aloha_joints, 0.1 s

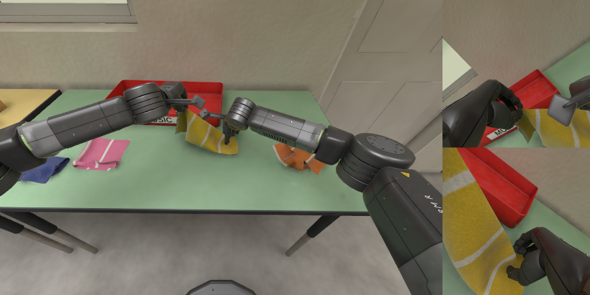R joints 84 16 -85 73 47 -65 67, 647 -19 21, 0 10 -99, 100 -1 0, 32, tips 15 24 124, 21 70 125, 4 72 125, -13 69 122, -28 72 110. L joints 90 40 -80 105 30 -68 73, 633 124 168, 41 -6 -91, -91 2 -41, 0, tips 16 -44 123, 22 -55 126, 4 -54 124, -13 -49 121, -28 -52 109. Torso joints 208. Base. Head 0 40. Camera 141 0 513, 68 0 -74, 0 -100 0
[1.567, 0.690, -1.402, 1.833, 0.517, -1.185, 1.269, 0.00, 0.016, -0.044, 0.123, 0.022, -0.055, 0.126, 0.004, -0.054, 0.124, -0.013, -0.049, 0.121, -0.028, -0.052, 0.109, 1.466, 0.284, -1.481, 1.279, 0.813, -1.127, 1.167, 0.33, 0.015, 0.024, 0.124, 0.021, 0.070, 0.125, 0.004, 0.072, 0.125, -0.013, 0.069, 0.122, -0.028, 0.072, 0.110, 0.208, 0.000, 0.000, 0.000, 0.001, 0.698]

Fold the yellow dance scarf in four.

[1.568, 0.690, -1.402, 1.834, 0.517, -1.186, 1.269, 0.00, 0.016, -0.052, 0.119, 0.020, -0.048, 0.123, 0.004, -0.052, 0.123, -0.013, -0.049, 0.121, -0.027, -0.052, 0.109, 1.480, 0.286, -1.505, 1.282, 0.825, -1.117, 1.181, 0.26, 0.015, 0.027, 0.124, 0.021, 0.068, 0.125, 0.004, 0.069, 0.125, -0.013, 0.067, 0.122, -0.028, 0.069, 0.110, 0.207, 0.000, 0.000, 0.000, 0.002, 0.698]
